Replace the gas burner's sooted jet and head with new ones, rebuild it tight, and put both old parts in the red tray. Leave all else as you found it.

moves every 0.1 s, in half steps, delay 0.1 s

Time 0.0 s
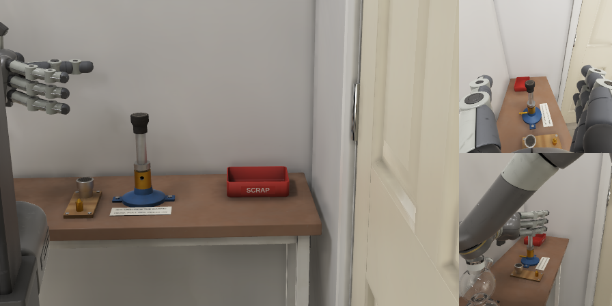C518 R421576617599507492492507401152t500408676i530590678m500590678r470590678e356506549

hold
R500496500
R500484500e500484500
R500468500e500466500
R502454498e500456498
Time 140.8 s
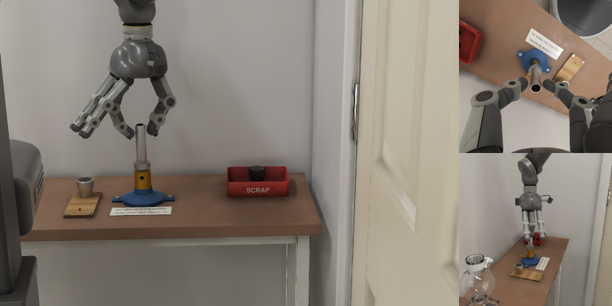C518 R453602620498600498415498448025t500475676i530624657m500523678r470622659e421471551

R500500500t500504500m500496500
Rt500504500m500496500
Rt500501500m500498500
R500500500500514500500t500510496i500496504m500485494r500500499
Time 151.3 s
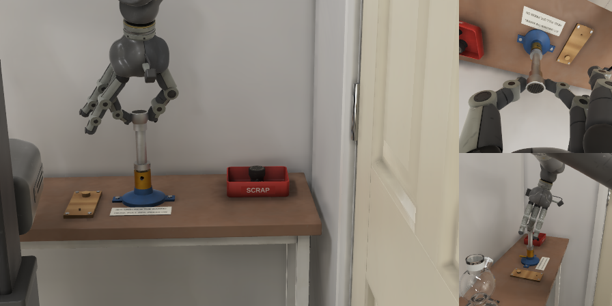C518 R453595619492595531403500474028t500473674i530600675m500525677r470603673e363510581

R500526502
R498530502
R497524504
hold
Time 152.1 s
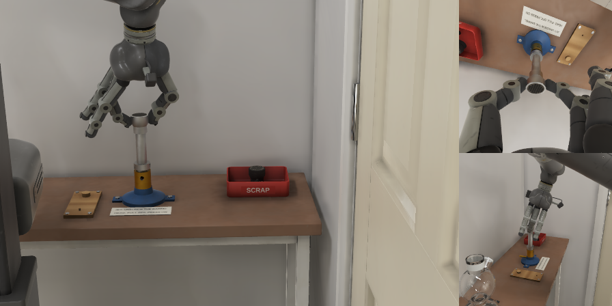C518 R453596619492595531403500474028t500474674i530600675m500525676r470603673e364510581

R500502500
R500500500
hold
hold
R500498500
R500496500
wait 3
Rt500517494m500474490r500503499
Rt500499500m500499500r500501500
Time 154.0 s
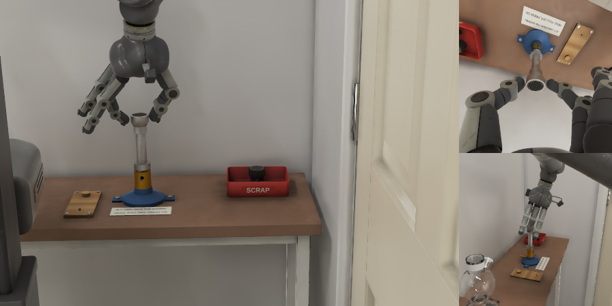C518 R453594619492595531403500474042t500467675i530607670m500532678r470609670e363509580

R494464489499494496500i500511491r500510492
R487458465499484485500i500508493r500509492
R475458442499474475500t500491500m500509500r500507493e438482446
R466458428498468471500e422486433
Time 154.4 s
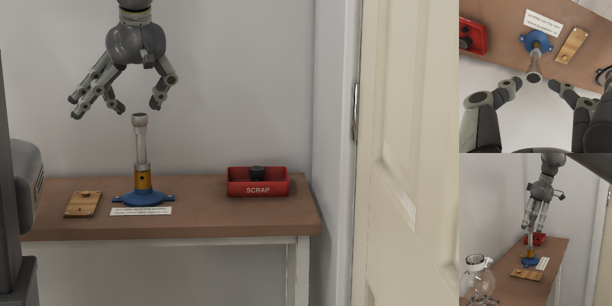C518 R452587616495595530405505469047t500463676i530622659m500534678r470619662e360505576

R464464425495466473500i500501499r500505496
R466470426495468476500r500505496
R472478439494474480500
R480486459495484487500i500501500
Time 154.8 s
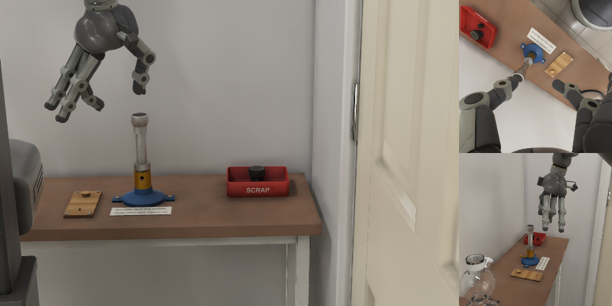C518 R444579600508596528418522447063t500456676i530624657m500542678r470621660e343501560

R490494480497492493500
R497498493r500501499
R500500498
hold
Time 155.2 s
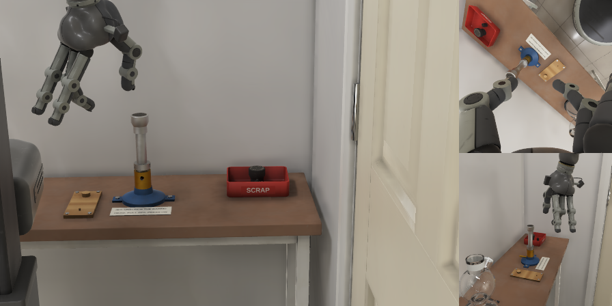C518 R442577594512595528425527440064t500455676i530625657m500542678r470624657e337502554

hold
hold
hold
hold
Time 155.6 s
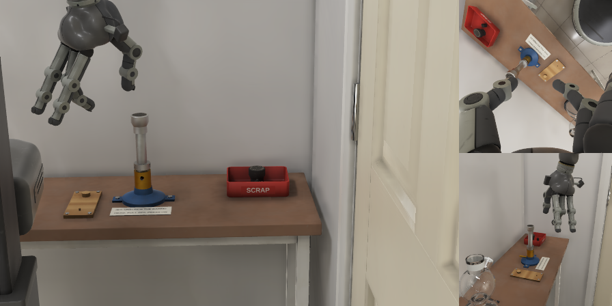C518 R442577594512596527425526440064t500455676i530625657m500542678r470625657e337501554

hold
hold
hold
hold
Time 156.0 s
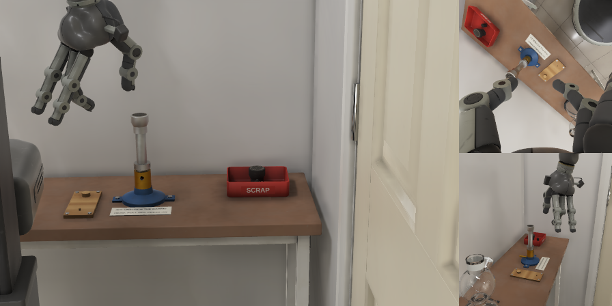C518 R442577594512596527425526440064t500455676i530625657m500542678r470625657e338501554

done
